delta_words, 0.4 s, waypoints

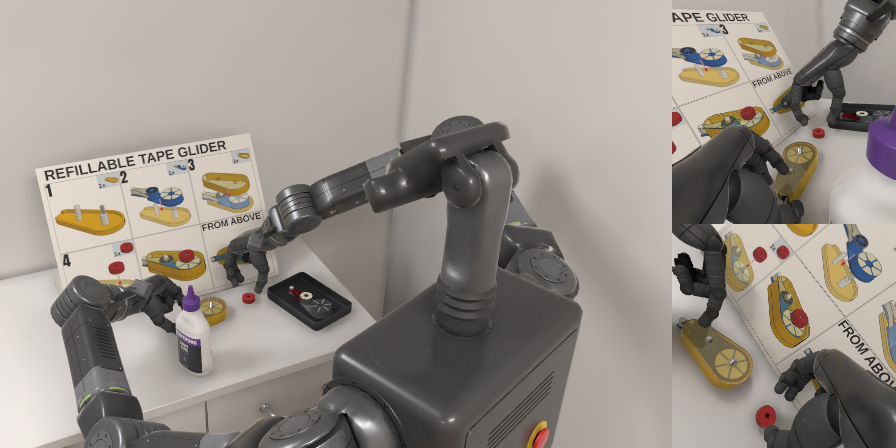R -132 848 1191, -1 100 0, -84 0 54, 35, tips 15 22 124, 24 72 125, 6 72 125, -10 40 66, -22 39 60. L -243 853 1079, 55 82 18, -8 26 -96, 18, tips 15 -23 124, 15 -70 125, 6 -44 74, -10 -40 66, -21 -39 60. Camera 894, 2 51 86, 100 -5 0

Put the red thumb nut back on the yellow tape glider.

R down 23 near 1 tipaway 0 open 1t500500500i499499500m500500500r500500500l500500500 L down 1 tipaway 0 open 1t500500500i499499501m499500500r500500500l500500500
